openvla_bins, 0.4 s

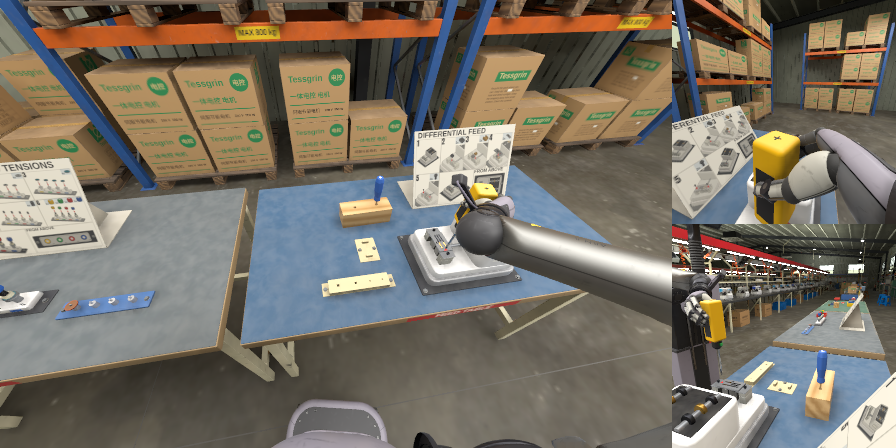R 325 -47 515, 3 -17 99, 98 -19 -7, 36, tips 18 14 107, 18 65 107, 2 60 107, -11 56 103. Base. Camera 654, 0 -67 -74

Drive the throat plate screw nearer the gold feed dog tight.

129 129 128 128 128 128 68 128 128 128 128 128 128 128 128 128 128 128 128 128 128 128
